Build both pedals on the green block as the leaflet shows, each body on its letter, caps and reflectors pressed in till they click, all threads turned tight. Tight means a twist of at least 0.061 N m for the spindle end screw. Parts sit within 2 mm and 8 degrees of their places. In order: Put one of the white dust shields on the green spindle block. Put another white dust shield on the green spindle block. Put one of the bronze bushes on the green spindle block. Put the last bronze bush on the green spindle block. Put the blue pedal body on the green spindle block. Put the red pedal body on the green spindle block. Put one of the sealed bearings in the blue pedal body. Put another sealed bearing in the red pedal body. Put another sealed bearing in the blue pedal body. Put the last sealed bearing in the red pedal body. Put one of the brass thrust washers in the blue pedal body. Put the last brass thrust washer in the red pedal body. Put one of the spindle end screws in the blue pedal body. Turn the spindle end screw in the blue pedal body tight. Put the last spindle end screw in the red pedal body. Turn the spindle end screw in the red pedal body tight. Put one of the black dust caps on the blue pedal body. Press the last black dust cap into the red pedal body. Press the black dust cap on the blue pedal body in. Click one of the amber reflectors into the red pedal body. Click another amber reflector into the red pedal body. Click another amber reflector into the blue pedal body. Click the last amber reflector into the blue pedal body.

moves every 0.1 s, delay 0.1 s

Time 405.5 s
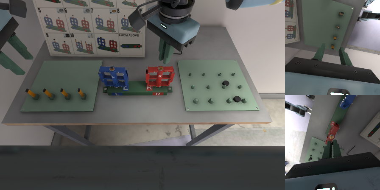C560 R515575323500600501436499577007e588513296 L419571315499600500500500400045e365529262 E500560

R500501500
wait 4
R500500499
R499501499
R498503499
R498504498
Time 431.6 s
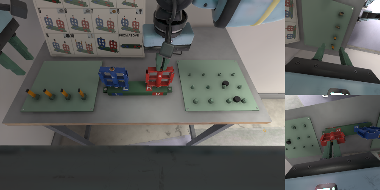C560 R513581321500600500400500502007e587522298 L419571315499600500500500400045e365530262 E500560

R499500500500559500500e498493499
R499500500500559500500
R499500500500559501500e499491498
R499500500500559501500
R499500500500559500500
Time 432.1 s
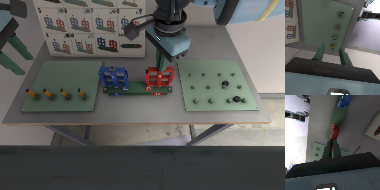C560 R513581321500600500457500590007e587518298 L419571315499600500500500400045e365530262 E500560

R499500500500559500500e497490498
R499500500500560500500
R499500499500559500500
R499500499500559501500e497489497
R499500499500559501500
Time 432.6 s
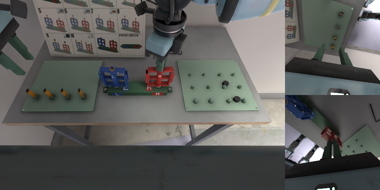C560 R514581321501600500562499578007e586513297 L419571315499600500500500400045e365530262 E500560

R499500499500559500500
R499500499500559500500
R499500499500559500500e496487496
R498500499499559501500
R498500499499559501500
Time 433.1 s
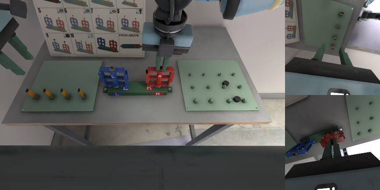C560 R514581321500600501598500479007e584507295 L419571315499600500500500400045e365530262 E500560

R498500499500559500500e493485495
R498500499500559500500
R498500499500557501500
R498500499500545501500
R498500499499531501500
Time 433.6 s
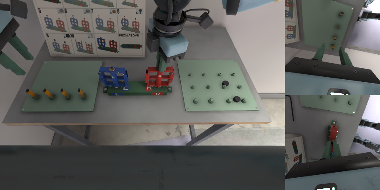C560 R514581321500600501526501404007e581500292 L419571315499600500500500400045e365530263 E500560

R498500499499525500500
R498500499500524500500e491488495
R497501498500521501500e480473487
R498500499500512501500
R498500499500504500500e491490495
